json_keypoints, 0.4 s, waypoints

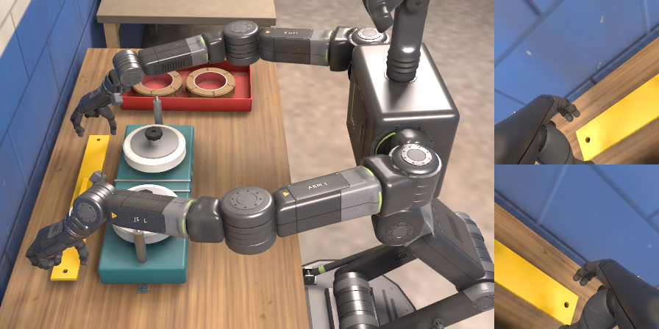R 745 -217 861, 0 0 -100, 100 1 0, 72, tips 15 3 125, 24 91 126, 6 90 125, -10 41 66, -22 39 59. L 743 226 860, 0 0 -100, -100 0 0, 72, tips 15 -3 124, 23 -90 126, 6 -90 125, -10 -40 66, -21 -39 59. Base. Camera 396 987 1851, -4 -73 -68, -100 2 4
{"right": {"points": [744.4, -217.2, 981.1, 698.9, -217.5, 860.9, 791.1, -216.8, 861.3], "thumb": [14.5, 3.3, 124.7], "index": [24.1, 90.6, 125.7], "middle": [6.4, 90.4, 125.4], "ring": [-9.7, 40.5, 65.9], "little": [-21.5, 38.6, 59.3]}, "left": {"points": [742.5, 226.5, 980.3, 696.8, 226.5, 860.2, 788.7, 226.4, 860.4], "thumb": [15.1, -3.0, 124.2], "index": [23.4, -89.7, 125.6], "middle": [5.9, -90.0, 125.2], "ring": [-9.8, -39.9, 66.2], "little": [-21.5, -38.7, 59.4]}, "base": [0.0, 0.0, 0.000]}

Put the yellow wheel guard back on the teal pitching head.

{"right": {"points": [745.5, -218.6, 947.2, 699.7, -218.6, 827.1, 792.0, -218.7, 827.3], "thumb": [14.6, 3.9, 124.7], "index": [24.1, 90.0, 125.7], "middle": [6.4, 89.0, 125.4], "little": [-21.3, 38.6, 58.7]}, "left": {"points": [744.0, 225.0, 945.7, 698.3, 225.3, 825.6, 790.0, 225.0, 825.7], "thumb": [15.2, -5.0, 124.3], "index": [23.4, -89.6, 125.5], "middle": [5.9, -88.5, 125.2], "ring": [-9.9, -40.0, 66.2], "little": [-21.3, -38.6, 59.3]}}
